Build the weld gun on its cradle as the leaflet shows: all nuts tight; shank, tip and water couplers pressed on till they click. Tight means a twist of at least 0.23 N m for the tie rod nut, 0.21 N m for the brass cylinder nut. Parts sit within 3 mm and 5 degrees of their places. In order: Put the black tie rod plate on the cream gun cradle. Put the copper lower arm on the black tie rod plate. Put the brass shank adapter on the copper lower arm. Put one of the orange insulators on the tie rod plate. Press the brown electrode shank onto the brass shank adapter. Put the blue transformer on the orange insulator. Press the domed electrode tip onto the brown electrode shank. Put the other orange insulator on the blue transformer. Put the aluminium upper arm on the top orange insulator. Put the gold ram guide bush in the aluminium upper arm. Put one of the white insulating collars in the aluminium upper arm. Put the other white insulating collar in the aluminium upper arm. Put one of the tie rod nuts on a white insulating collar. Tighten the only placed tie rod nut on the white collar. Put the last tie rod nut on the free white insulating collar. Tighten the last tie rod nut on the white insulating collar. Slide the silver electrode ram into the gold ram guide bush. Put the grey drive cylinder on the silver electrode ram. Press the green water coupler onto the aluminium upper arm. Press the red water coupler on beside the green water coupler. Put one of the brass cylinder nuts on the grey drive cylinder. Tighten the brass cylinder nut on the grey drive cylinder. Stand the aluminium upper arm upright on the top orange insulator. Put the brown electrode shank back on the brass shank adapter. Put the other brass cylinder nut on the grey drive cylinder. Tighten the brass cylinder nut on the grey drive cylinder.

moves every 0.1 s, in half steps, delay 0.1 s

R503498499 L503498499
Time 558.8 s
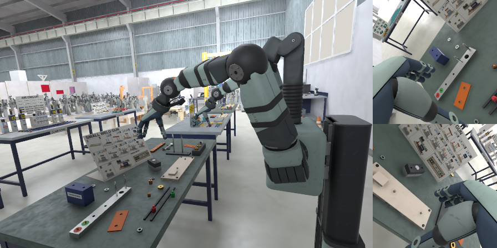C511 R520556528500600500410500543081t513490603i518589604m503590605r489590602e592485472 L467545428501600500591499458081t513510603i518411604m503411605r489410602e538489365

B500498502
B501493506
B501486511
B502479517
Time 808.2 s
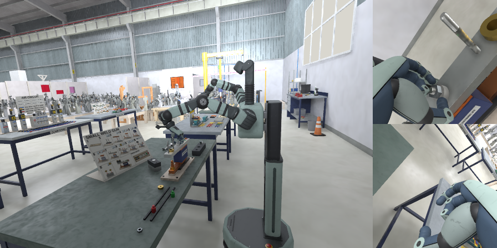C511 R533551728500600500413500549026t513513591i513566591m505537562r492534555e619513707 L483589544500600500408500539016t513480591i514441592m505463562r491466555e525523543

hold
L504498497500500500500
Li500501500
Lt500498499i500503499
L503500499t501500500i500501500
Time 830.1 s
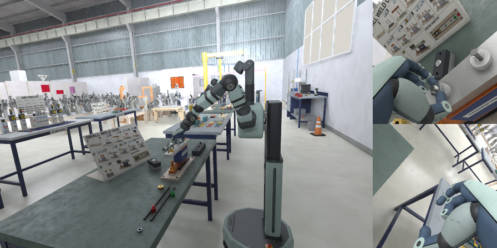C511 R533550727500600500413500549026t513513591i513566591m505537562r492534555e618513707 L483589543500600501597500475005t517473590i515449592m506463554r491464548e559498513

L504500502499578502500
L504500502499578502500
L505500503497580501500
L507500504497580501500
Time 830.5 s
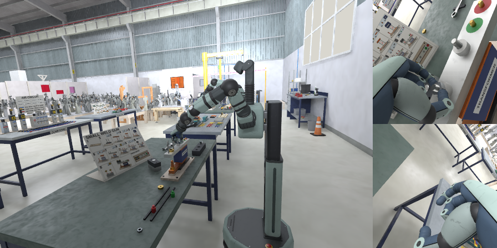C511 R533550727500600500413500549026t513513591i513566591m505537562r492534555e618513707 L482589543500600501568500426005t520473590i515449592m506463553r491464548e558504504

L507500504499576502500t497479486i505522483r500500499
L508500502500562500500
L509500500498544499500
L509500500498524499500
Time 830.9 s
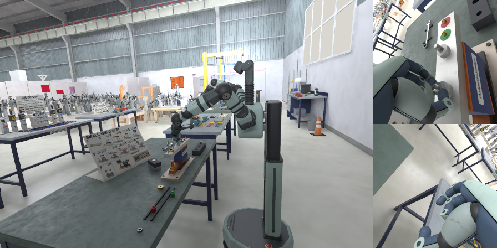C511 R533551727500600500413500549026t513513591i513566591m505537562r492534555e619513707 L482589543500600501524501403005t520473591i515449592m506463553r491464547e550508505

hold
L509500500500502500500
hold
Lt497484491i504518488
Lt498494497i501507497
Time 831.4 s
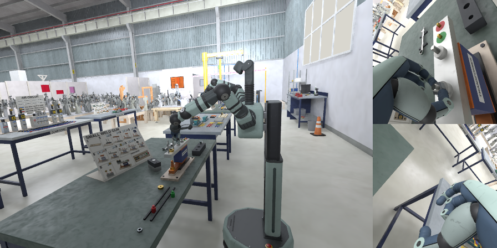C511 R533551727500600500413500549026t513513591i513566591m505537562r492534555e619513707 L482589543499600501518501402005t520473591i515449592m506463553r491464547e549509507

Lt500501500i500500501
L509500500498498499500i500499500
Lt501501500
L505502498t500501500i500499500
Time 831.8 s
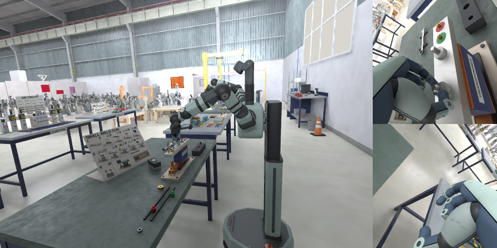C511 R533551727500600500413500549026t513513591i513566591m505537562r492534555e619513707 L482588543499600500518501402007t520474591i515448593m506463553r491464547e549509507

L504502497500492500500t500503500i500497500
L504502497501460498500t498506500i499494499m500501503r500501502
L504502497501426498500t496505500i499493499m500501506r500502505e539484482
L503500499500412500500t495503500m500501506r500502505
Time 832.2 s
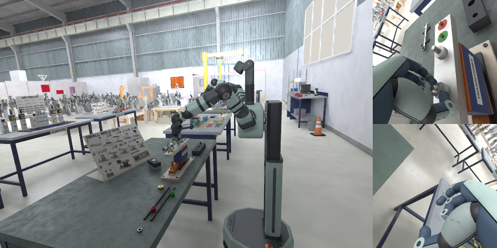C511 R533551727500600500413500549026t513513591i513566591m505537562r492534555e618513707 L482589543500600500530500405011t520477591i515445592m506463554r491464547e551508505

L503498499500410500500i500499500m500500505r500501505
R502500501 L503498499500410500500t498500500i500502500m499500504r500500504
L502498501500410500500
L502498501500408500500
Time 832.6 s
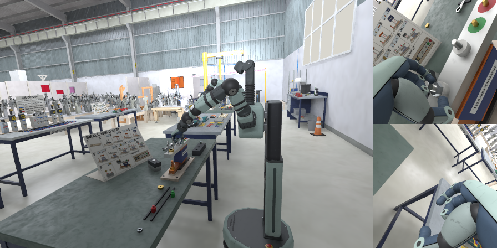C511 R533550727500600500413500549026t513513591i513566591m505537562r492534555e618513707 L483589543500600500583500444015t515480591i514441592m505464561r491466554e559502506

L503498499500416500500e487470565
L503498499502448501500t499500500
hold
hold
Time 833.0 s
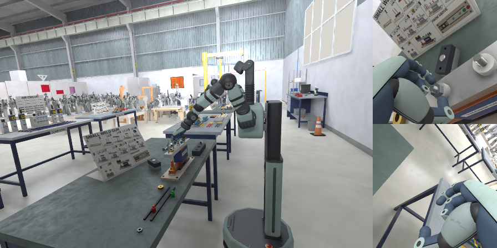C511 R533551728500600500413500549026t513513591i513566591m505537562r492534555e618513707 L483589543500600500600500498014t515480591i514442591m505464562r491466555e558496516

hold
hold
hold
L500500500500504500500t500496500i500503500
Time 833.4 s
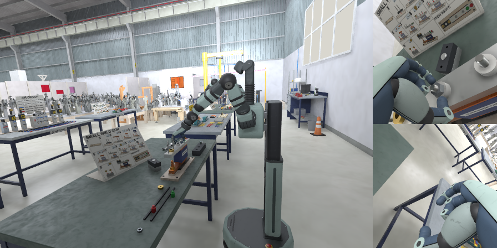C511 R533550727500600500413500549026t513513591i513566591m505537562r492534555e618513707 L483589543500600500600500499014t514480591i514442591m505464562r491466555e558496517

L500500500500508500500t501495500i501505500
L501500498500508500500
Lt500497500i500505500
Lt500498498i501504498
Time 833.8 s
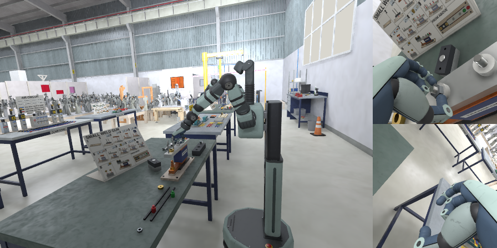C511 R533551727500600500413500549026t513513591i513566591m505537562r492534555e618513707 L483589543500600500600500494010t515477591i515445592m505464562r491466555e558496516

Lt501489494i503513493m500500498r500500498
Lt502480489i504519487m501500497
Lt503478487i504521486r500500498
Lt504476486i503522485m500500497r500500498
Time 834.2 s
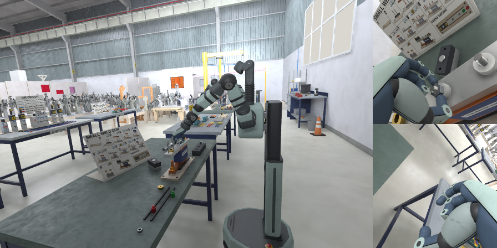C511 R533551727500600500413500549026t513513591i513566591m505537562r492534555e618513707 L483589543500600500600500494010t514477591i516446592m505464560r491466553e558497515

Lr500500498
Lm500500497r500500498
L503500499500502500500r500500498
L502500501500516500500
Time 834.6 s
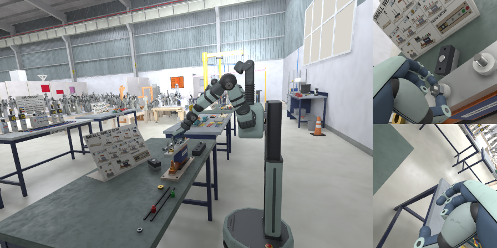C511 R533551727500600500413500549026t513513591i513566591m505537562r492534555e618513707 L483589543500600500600500494009t513476591i515446592m505464557r491466551e558497515

L502500501500528500500m500500498r500499498
L502500501500534500500
L502500501499538502500
L504500502499538502500m500499499r500499498
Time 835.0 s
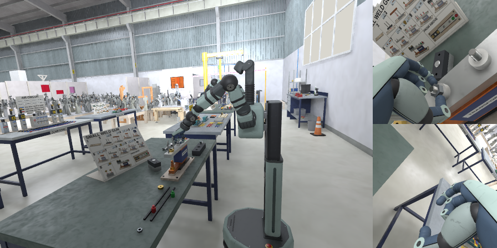C511 R533551727500600500413500549026t513513591i513566591m505537562r492534555e618513707 L483589543500600500597500477009t513476591i515446592m505464555r491465549e559498511

L504500502500534500500
L503500504500522500500
hold
hold
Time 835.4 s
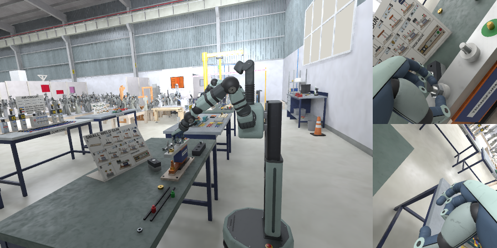C511 R533551727500600500413500549026t513513591i513566591m505537562r492534555e618513707 L483589543500600500589500454009t512476591i515446592m505463554r491464547e559501507

Lt505481490i503518490m500499499
L504500502500498500500t502493497i501507497m500500499
Lt500501500i500499500m500501500
L504500502500496500500m500501501
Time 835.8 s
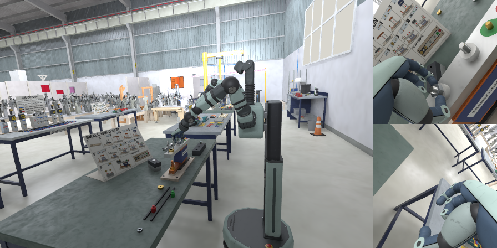C511 R533551727500600500413500549026t513513591i513566591m505537562r492534555e618513707 L483589543500600500589500454010t512476591i515446592m505462553r491464547e559501507

Lt500501500
L503498499500492500500t500502500i500498500
L501498498500456500500t501503500i500497500m500500503r500501503
L502498496500426500500i499497500m500500505r500501504
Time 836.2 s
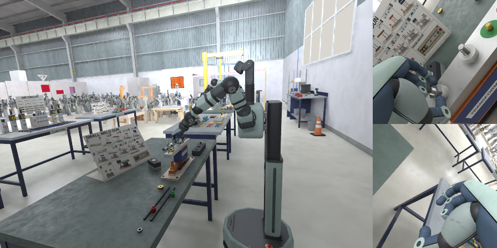C511 R533551728500600500413500549026t513513591i513566591m505537562r492534555e618513707 L483589544500600500590500457011t512477591i515444592m505463554r491464547e559501507

L503498499502444501500t501501500m500500505r500501504
Lm500500505r500501505
L501498498500496500500t501500500m500500504r500501504
Lr500500503
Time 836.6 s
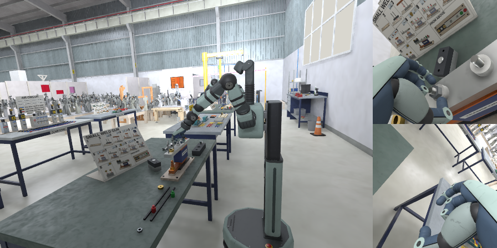C511 R533551728500600499413500549026t513513591i513566591m505537562r492534555e618513707 L483589544500600501600500492014t513479591i514442592m505464560r491466552e558496516

L502500496
Lr500500501
hold
Lt500500499
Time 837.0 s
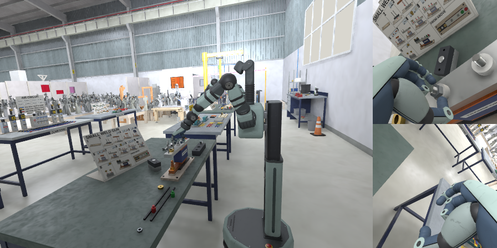C511 R533551727500600500413500549026t513513591i513566591m505537562r492534555e618513707 L483589543500600500600500493015t514479591i514442592m505463562r491466555e558496516

L504498500
hold
hold
hold
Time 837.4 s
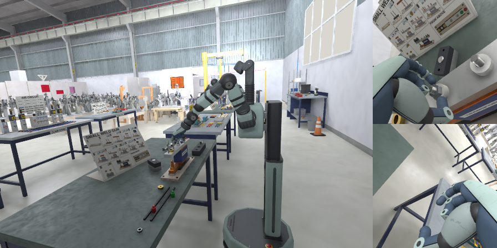C511 R533551727500600500413500549026t513513591i513566591m505537562r492534555e618513707 L483589544500600500600500493015t514479590i514442592m505463562r491466555e558496516

L500498496
L501498494t500499500i500502499
Lt501495500i501505499
L502500496500502500500i501505500
Li500505500
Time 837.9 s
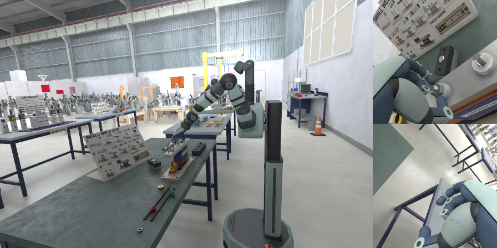C511 R533551727500600500413500549026t513513591i513566591m505537562r492534555e618513707 L483589543500600500600500493012t514478590i514444591m505463562r491466555e559496516

Li500505500
Lt500499500i500499500
Lt500501500i500501500
Lt500494497i501509496m500500499r500500499
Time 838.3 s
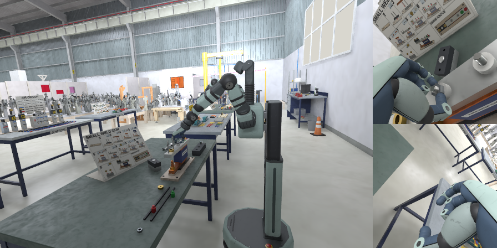C511 R533551727500600500413500549026t513513591i513566591m505537562r492534555e618513707 L483589543500600500600500492007t515475590i515447592m505463562r491466555e559496515

Lt501485492i503517490m500500497r500500497
Lt503480488i505521485
Lm500500497r500500498
Lt503479488i504522485m500500497r500500498
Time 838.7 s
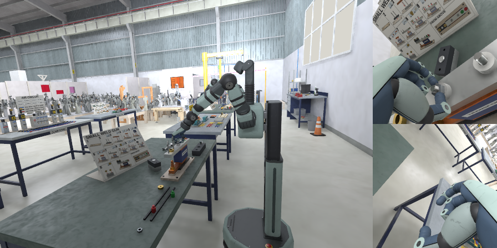C511 R533551727500600500413500549026t513513591i513566591m505537562r492534555e618513707 L483589543500600500600500492005t515473590i516448592m505463560r491466553e559496515

Lr500500498
Lm500500497r500500498
Li505522484r500500498
hold
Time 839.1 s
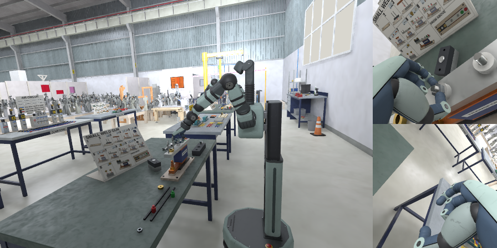C511 R533551727500600500413500549026t513513591i513566591m505537562r492534555e618513707 L483588543500600500600500492005t515473590i515448592m505463556r491466550e559496515

Lm500500498r500499498
L503500499500502500500
L504500500500512500500
L504500502500524500500m500499499r500499499
L504500502500530500500
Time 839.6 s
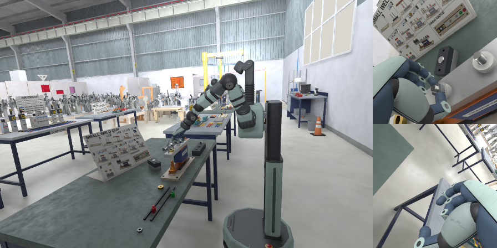C511 R533551727500600500413500549026t513513591i513566591m505537562r492534555e618513707 L483588543500600500599500488005t515473590i515448592m505463554r491465548e559497514

L504500502500530500500
L504500502499532502500
L505500503501530503500
L505500503502518501500
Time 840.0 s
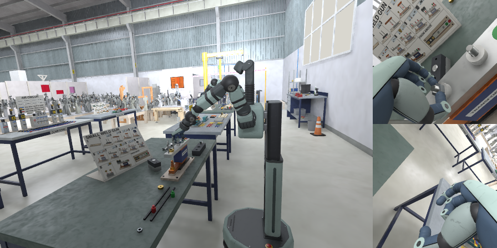C511 R533551727500600500413500549026t513513591i513566591m505537562r492534555e618513707 L483588543500600500594500466005t515473590i515448592m505462553r491464547e560499509

hold
L505500503500502500500
hold
hold
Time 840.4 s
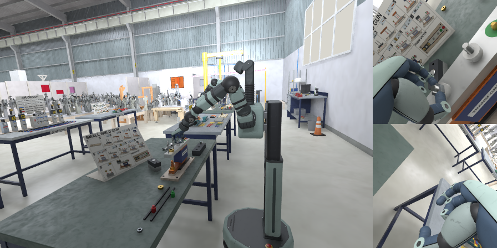C511 R533551727500600500413500549026t513513591i513566591m505537562r492534555e618513707 L483588543500600500591500459005t515473590i515448592m505462553r491464547e560500508

hold
L505500503500542500500
L503500504500578500500
L504500502499558502500
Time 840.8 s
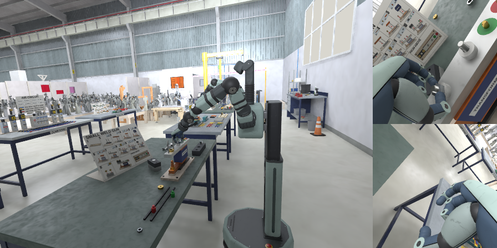C511 R533551727500600500413500549026t513513591i513566591m505537562r492534555e618513707 L483589543500600500581500441005t515473590i515448592m505462553r491464547e559501506

L505500503499522502500
L505500503
hold
hold
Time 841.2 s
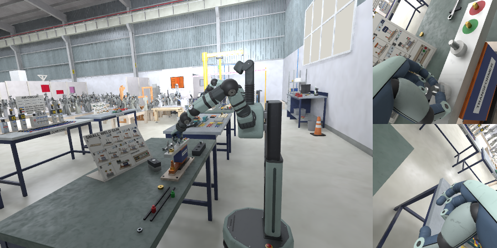C511 R533551727500600500413500549026t513513591i513566591m505537562r492534555e618513707 L482589543500600500570500428005t515473590i515448592m505462553r491464547e558504504

L505500503500542500500
L505500503500578500500
L504500502500558500500
L506500501500522500500
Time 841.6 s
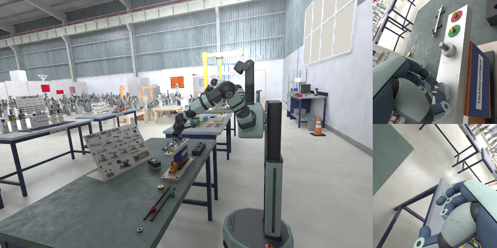C511 R533551727500600500413500549026t513513591i513566591m505537562r492534555e618513707 L482589543500600500542500409005t515473590i515448592m505462553r491464547e554506505

L506500501
hold
hold
L505500503499542502500
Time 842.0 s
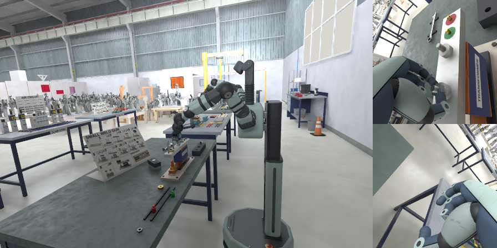C511 R533551727500600500413500549026t513513591i513566591m505537562r492534555e619513707 L482589543500600500538500408005t515473590i515448592m505462553r491464547e553507505

L505500503499578502500
L505500503500560500500
L506500501
hold
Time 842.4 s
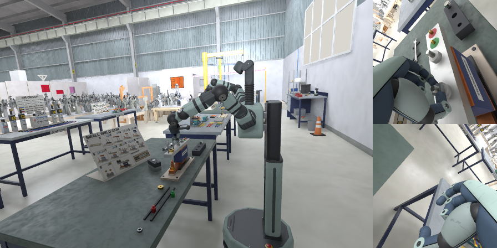C511 R533551727500600500413500549026t513513591i513566591m505537562r492534555e619513707 L482589543500600500501500400005t516473590i515448592m505462553r491464547e546510508

hold
L506500501500538500500
L506500501498570499500
L506500501498552499500
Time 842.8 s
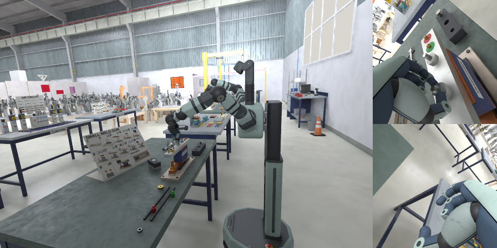C511 R533550727500600500413500549026t513513591i513566591m505537562r492534555e619513707 L482589544500600500483500402005t516473590i515448592m505462553r491464547e544511510

L506500501500520500500
hold
hold
L506500501500538500500
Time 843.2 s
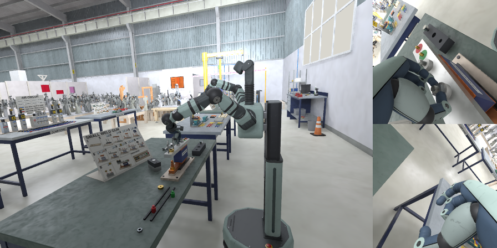C511 R533551727500600500413500549026t513513591i513566591m505537562r492534555e619513707 L482589544500600500468500405005t516473590i515448592m505462553r491464547e539514513

L506500501500570500500
L506500501500552500500
L507500499500520500500
Lt500479487i505522483r500499499
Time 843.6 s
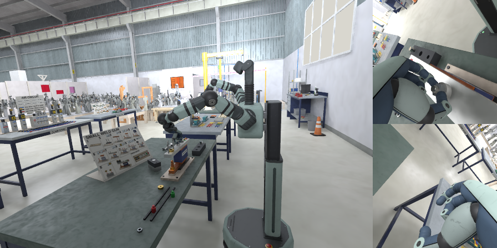C511 R533551728500600500413500549026t513513591i513566591m505537562r492534555e619513707 L482589544500600500439500421006t517473591i515449592m505462553r491464547e534517518

hold
L505500498500506500500
L504500500499526502500
L506500501499544502500
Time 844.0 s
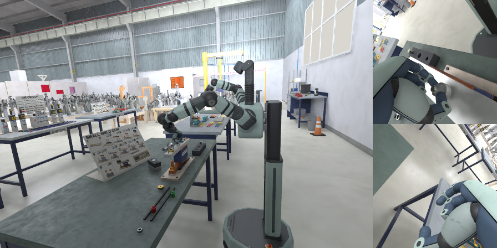C511 R533551727500600500413500549026t513513591i513566591m505537562r492534555e619513707 L482589544500600500435500424006t516473591i515449592m505462553r491463546e533518518

L504500500500534500500
hold
L505500498500504500500
hold
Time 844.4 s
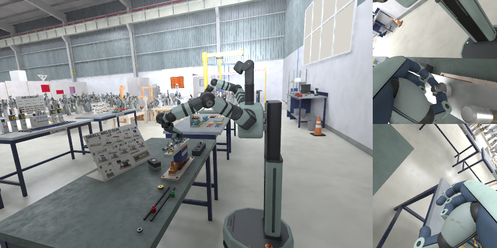C511 R533551727500600500413500549026t513513591i513566591m505537562r492534555e619513707 L483589544500600500422500437006t516474591i515449592m505462553r491463546e531520522

L505500498500506500500
L505500498500532500500
L504500500500554500500e478514538
L504500500500542500500
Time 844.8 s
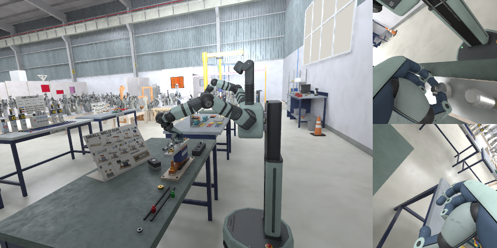C511 R533551727500600500413500549026t513513591i513566591m505537562r492534555e619513707 L483589544500600500413500450006t517474591i515449592m505462553r491463546e530521524

hold
hold
hold
L504502497500520500500
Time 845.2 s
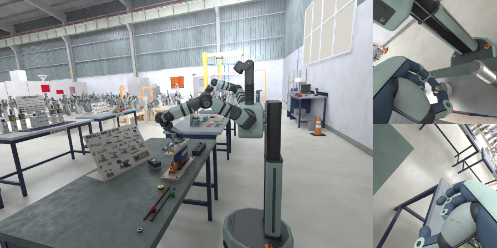C511 R533551728500600500413500549026t513513591i513566591m505537562r492534555e619513708 L483589544500600500408500461006t518474591i515449592m505462553r491463546e528521527

L505502498498536499500t497478486
L504502497498528499500
L504502497500512500500
hold
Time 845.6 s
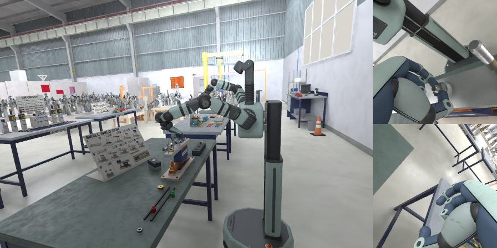C511 R533551728500600500413500549026t513513591i513566591m505537562r492534555e619513708 L483589545500600500403500477006t519474591i515449592m505462553r491463546e527522531

hold
Lt498488494i503513492
Lt501500500i500501500
L505502496500500500500t500501500i500499500
hold
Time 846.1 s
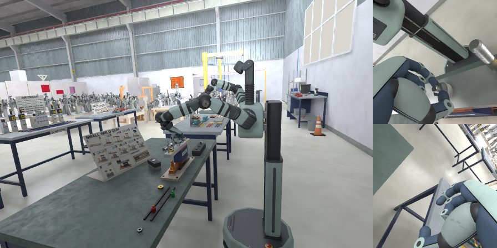C511 R533551728500600500413500549026t513513591i513566591m505537562r492534555e619513708 L483589545500600500403500477007t519475591i515449592m505462553r491463546e527522531

L502500496t499501500i499498500
L501500498502492501500t500501500
L501500498502462501500t500505500i499494500
L501498498500438500500t498505500i499492500m500501504r500501504
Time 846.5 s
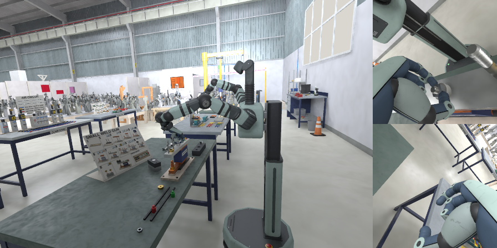C511 R533551728500600500413500549026t513513591i513566591m505537562r492534555e619513707 L483589544500600500404500471009t519476591i515447592m505462553r491463546e527522530

L504498497500454500500t496503500m500500505r500503505
L504498497t496500500i500499500m500500505r500502506
Lm500500505r500501505
Lm500501504
